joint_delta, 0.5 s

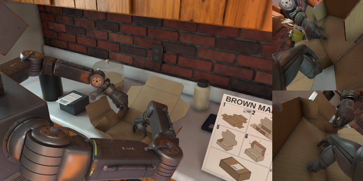R joints 64 27 -74 76 89 -56 -38, 559 -37 914, 1 0 -100, 22 98 0, 44, tips 12 1 104, 14 79 105, 5 36 63, -8 34 56, -18 33 50. L joints 88 40 -106 88 95 -30 -43, 603 113 964, 39 7 -92, -18 98 0, 0, tips 13 -31 91, 16 -42 92, 6 -38 53, -9 -36 47, -18 -35 43. Torso joints 774. Base. Camera -91 -614 1589, 65 60 -46, 68 -74 0

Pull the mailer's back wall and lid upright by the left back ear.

R485492497473501512478483t500505501i497493500m500500500r500501499l500500500 L493502484514476525516500t505478484i506521479m500500500r500500500l500500500 T506 B500500500
